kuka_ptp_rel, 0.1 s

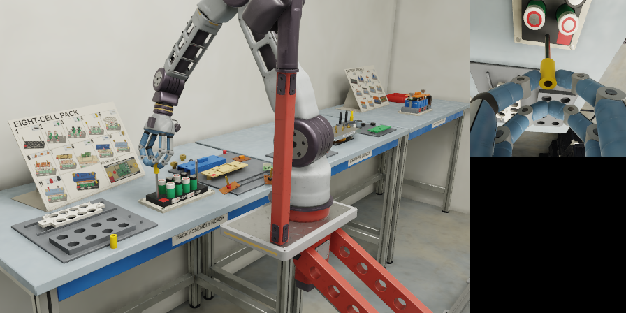R joints -9 21 120 30 43 156, 698 158 1005, -6 34 -94, -98 -17 0, 11, tips 19 -13 147, 18 14 146, -18 5 143, -18 -5 143. Torso joints 450. Base. Camera -374 989 1430, 64 -72 -29, -74 -67 1

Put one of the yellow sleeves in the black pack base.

PTP_REL {A1 0.01, A2 1.03, A3 0.51, A4 0.95, A5 -1.33, A6 -1.27}
GRIP(0.0)
